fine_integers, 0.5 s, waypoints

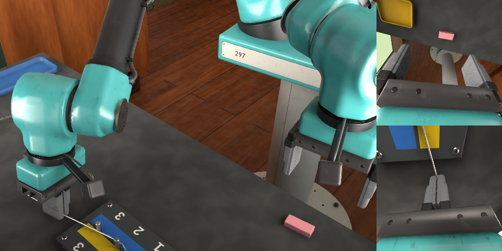R 846 -117 21, 18 1 -98, 98 8 18, 0. L 652 245 142, 0 0 -100, 0 -100 0, 94. Camera 1096 326 545, -65 -46 -61, -58 82 0
84575,-11663,2109,20416,22131,1953,43,65179,24507,14240,31405,-10,-2,9400

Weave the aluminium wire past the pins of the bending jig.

82585,-11632,2156,22942,19914,1138,0,65181,24499,14241,31409,-9,0,9400
